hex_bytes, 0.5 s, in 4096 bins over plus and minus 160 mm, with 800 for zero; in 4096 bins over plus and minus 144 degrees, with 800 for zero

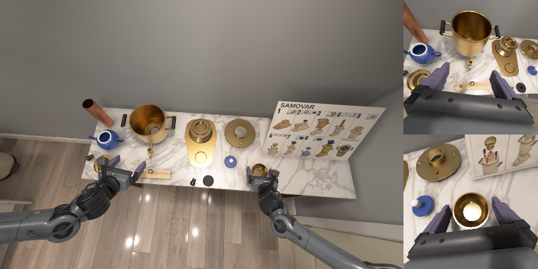R 271 886 158, 7 70 71, 99 1 -10, 94. L -272 707 159, 16 68 71, 98 0 -22, 94. Base. Head 5 69. Camera 916, 0 93 36, 100 0 0

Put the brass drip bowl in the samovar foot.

7FD8028038008008004E8800800800800800800000800800800800800
